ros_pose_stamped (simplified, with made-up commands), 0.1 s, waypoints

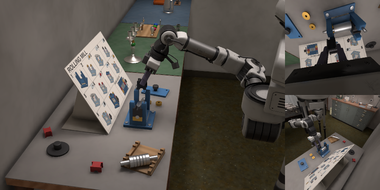R 729 -213 166, 40 10 -91, -26 96 -1, 28. Base. Camera 227 910 788, 36 -79 -49, -91 -42 1
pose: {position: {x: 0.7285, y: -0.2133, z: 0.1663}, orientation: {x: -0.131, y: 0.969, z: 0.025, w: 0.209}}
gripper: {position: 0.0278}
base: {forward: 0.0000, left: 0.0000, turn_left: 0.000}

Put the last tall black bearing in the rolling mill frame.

pose: {position: {x: 0.7286, y: -0.2132, z: 0.1510}, orientation: {x: -0.127, y: 0.970, z: 0.026, w: 0.207}}
gripper: {position: 0.0000}
base: {forward: -0.0001, left: 0.0003, turn_left: 0.000}
